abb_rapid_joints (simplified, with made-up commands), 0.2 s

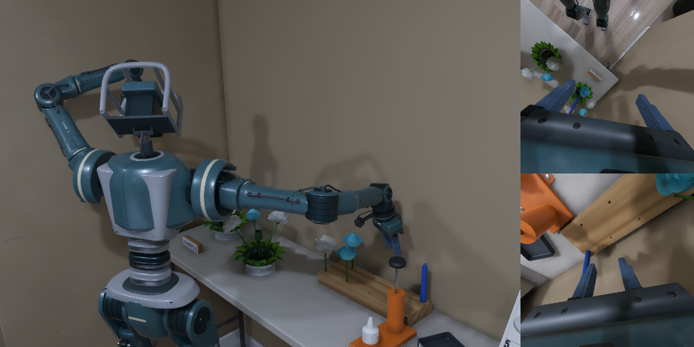R joints 89 98 -101 82 -97 65 -144, 345 -678 216, 18 -20 -96, 75 66 1, 40. L joints -10 139 44 101 143 -100 40, 339 241 575, 0 0 -100, 0 100 0, 110. Torso joints 484. Base. Camera -1234 -926 1037, 86 38 -33, 39 -92 -5
T_ROB_R: MoveAbsJ [88.8,97.5,-100.5,82.1,-96.9,65.2,-143.9], v10, fine, tool0;
T_ROB_R: g_MoveTo 40.1;
T_ROB_L: MoveAbsJ [-10.2,139.2,43.5,100.9,143.3,-99.6,40.2], v10, fine, tool0;
T_ROB_L: g_MoveTo 110.0;
Set_torso [484.4];
Set_base [0.0,0.0,0.0];

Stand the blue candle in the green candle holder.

T_ROB_R: MoveAbsJ [87.3,94.5,-100.2,69.8,-93.0,64.7,-148.0], v300, fine, tool0;
Set_base [0.1,-0.1,0.0];
